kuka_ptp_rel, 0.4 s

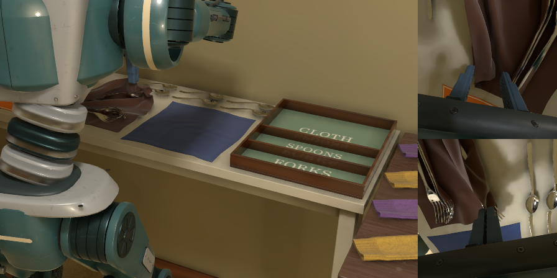R joints 72 10 -82 72 72 -89 -15, 509 -16 80, 0 -1 -100, 97 -26 0, 2. L joints 57 36 -75 99 51 -76 -43, 501 127 41, 29 -8 -95, -92 25 -30, 42. Torso joints 378. Base. Camera -992 -493 719, 87 16 -46, 18 -98 1

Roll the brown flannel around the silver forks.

R: GRIP(4.7)
L: PTP_REL {A1 -1.64, A2 -0.27, A3 -0.79, A4 -0.90, A5 -3.34, A6 3.03, A7 0.70}
L: GRIP(39.4)
